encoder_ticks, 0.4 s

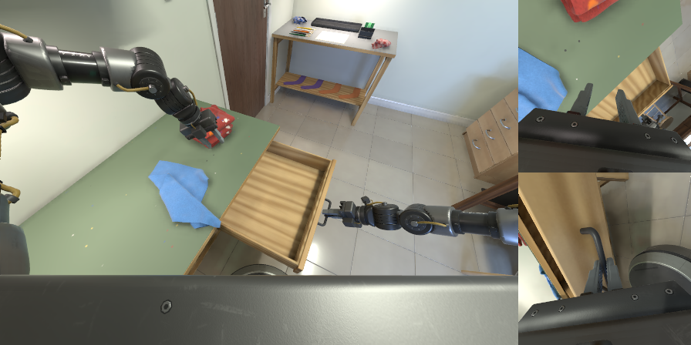R joints 55 65 -113 105 1 4 -42, 405 -283 693, 32 67 -67, -29 -60 -75, 10. L joints 109 30 -121 98 -45 13 -8, 585 165 928, 13 -33 -94, 16 -92 35, 42. Torso joints 697. Base. Head 0 54. Camera 123 1 1383, 58 0 -81, 0 -100 0
2671,2784,759,3246,2060,2092,1574,10,3285,2388,670,3161,1531,2195,1956,42,697,0,0,2048,2049,2668

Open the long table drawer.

2666,2798,759,3245,2064,2102,1570,0,3285,2387,670,3161,1531,2194,1956,42,697,0,0,2048,2050,2667
